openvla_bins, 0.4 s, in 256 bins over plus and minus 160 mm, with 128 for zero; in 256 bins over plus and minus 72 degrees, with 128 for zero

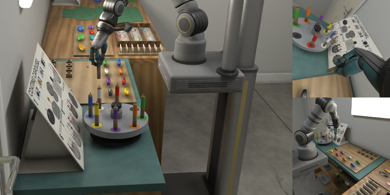R -177 -129 1677, -5 90 43, -54 34 -77, 7, tips 13 28 105, 20 46 106, 6 48 105. Base. Camera 785, 5 -90 -43

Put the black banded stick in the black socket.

180 146 76 129 109 120 0 128 128 128 128 128 128 128 128 128 128 128 128
